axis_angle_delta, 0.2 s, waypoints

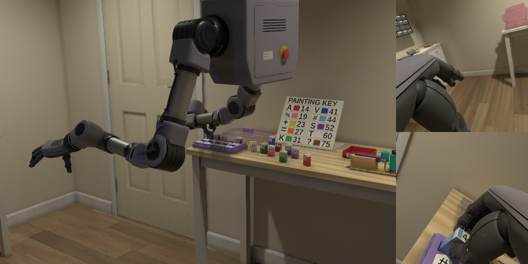R 590 -449 69, 15 -33 -93, 7 -94 35, 13, tips 15 31 124, 22 60 125, 5 59 125, -12 43 56, -28 40 52. L 532 435 123, 49 -8 -87, -72 -60 -34, 96, tips 15 12 123, 26 -105 124, 5 -106 125, -16 -106 122, -40 -102 103. Base. Camera -896 1216 572, 67 -71 -22, -73 -68 -3

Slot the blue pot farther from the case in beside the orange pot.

right position: 0.2 -0.2 -0.4; rotation: 0.78 0.63 0.06 3.9; gripper: 0.0; thumb: 0.1 1.7 -0.6; index: -0.1 -0.9 -0.3; middle: 0.0 -0.8 -0.3; ring: 0.0 0.0 0.0; little: 0.0 0.1 -0.1
left position: 0.0 0.0 0.0
base: 0.0 0.0 0.0
